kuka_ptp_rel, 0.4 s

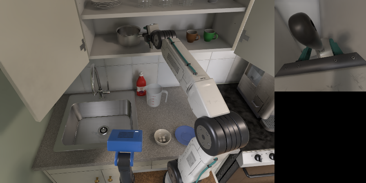R joints -12 -15 98 4 24 80, 789 91 569, 93 22 -29, -26 -16 -95, 60. Camera -98 207 963, 74 -5 -67, -8 -100 -2

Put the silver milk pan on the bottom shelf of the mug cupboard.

PTP_REL {A1 0.28, A2 -5.57, A3 3.31, A4 0.28, A5 2.27, A6 -0.26}
